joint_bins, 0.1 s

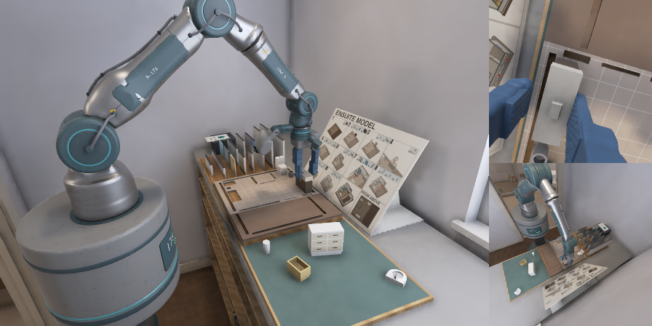R joints -22 47 92 1 41 -81, 588 227 98, -1 1 -100, -98 -20 1, 38. Torso joints 233. Base. Camera 345 -672 562, 6 91 -41, 99 -9 -7

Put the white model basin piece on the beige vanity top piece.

128 125 129 128 130 128 107 128 128 128 128
